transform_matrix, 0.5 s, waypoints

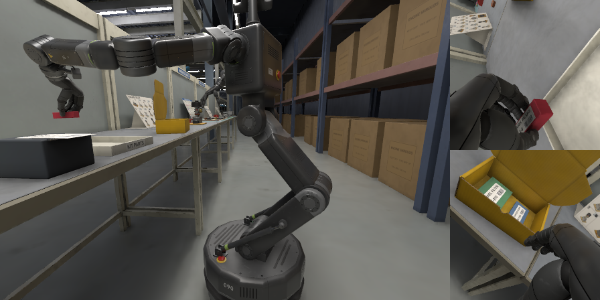R 403 -234 982, 0 0 -100, 82 57 0, 96, tips 15 -10 124, 21 102 126, 4 104 125, -13 104 122, -27 102 103. L 508 550 946, 40 15 -91, -35 94 0, 20, tips 15 -30 124, 21 -65 125, 4 -65 125, -12 -62 122, -28 -63 109. Base. Camera -385 907 938, 51 -84 -18, -86 -51 -2
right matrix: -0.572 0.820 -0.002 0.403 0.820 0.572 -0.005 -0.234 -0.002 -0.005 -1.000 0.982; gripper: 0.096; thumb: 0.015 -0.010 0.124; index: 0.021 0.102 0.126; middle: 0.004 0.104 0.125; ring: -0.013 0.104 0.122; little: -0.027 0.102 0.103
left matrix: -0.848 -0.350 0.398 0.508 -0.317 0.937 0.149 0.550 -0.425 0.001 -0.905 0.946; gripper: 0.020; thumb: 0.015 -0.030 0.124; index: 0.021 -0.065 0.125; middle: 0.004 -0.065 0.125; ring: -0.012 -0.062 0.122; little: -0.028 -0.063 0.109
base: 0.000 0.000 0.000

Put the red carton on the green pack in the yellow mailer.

right matrix: -0.572 0.820 -0.003 0.403 0.820 0.572 -0.005 -0.234 -0.002 -0.005 -1.000 0.982; index: 0.021 0.103 0.125; middle: 0.004 0.103 0.125; little: -0.028 0.103 0.103
left matrix: -0.848 -0.350 0.397 0.507 -0.317 0.937 0.148 0.551 -0.424 0.000 -0.906 0.973; gripper: 0.005; thumb: 0.017 -0.044 0.120; index: 0.021 -0.056 0.122; middle: 0.004 -0.060 0.123; ring: -0.012 -0.061 0.122
